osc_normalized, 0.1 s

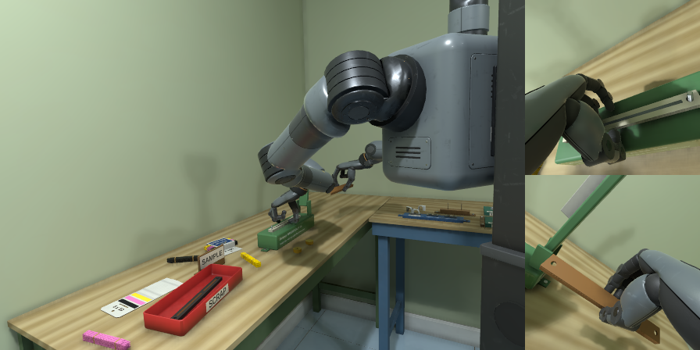R 785 -201 149, 30 19 -93, 80 48 35, 20, tips 16 25 124, 25 62 125, 6 62 124, -14 43 57. L 690 101 54, 2 -3 -100, -58 -81 2, 17, tips 18 -25 107, 26 -71 109, 6 -44 72, -13 -40 65. Camera -396 584 392, 93 -35 -13, -36 -93 -5

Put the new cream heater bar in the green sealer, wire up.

[0.000, 0.000, 0.000, 0.000, 0.000, 0.000, 0.89, 0.000, 0.000, 0.000, 0.000, 0.000, 0.000, 0.000, 0.000, 0.000, 0.000, 0.000, 0.000, -0.037, 0.035, 0.085, -0.019, -0.020, -0.014, 0.67, 0.000, 0.000, 0.000, -0.002, 0.016, -0.001, 0.000, 0.000, 0.000, 0.000, 0.000, 0.000]
